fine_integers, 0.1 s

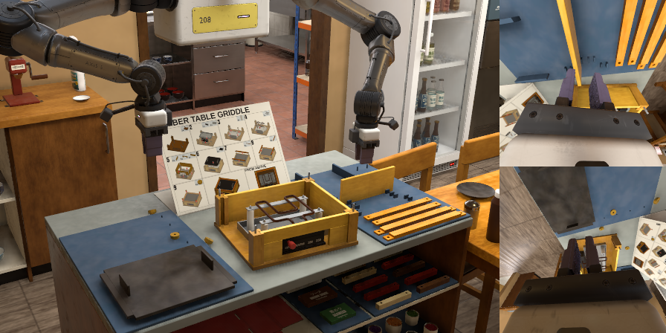R 342 -339 334, 1 -1 -100, -99 10 -1, 13. L 310 355 161, 1 0 -100, 95 -31 1, 27. Base. Camera 1614 -820 846, -80 47 -38, 51 86 0
34155,-33918,33383,21032,-23332,127,1269,30955,35534,16111,25377,18460,70,2659,0,0,0

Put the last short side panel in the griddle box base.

34147,-33919,33380,21030,-23328,132,1269,30241,37703,16011,23764,20501,75,2659,2,3,0
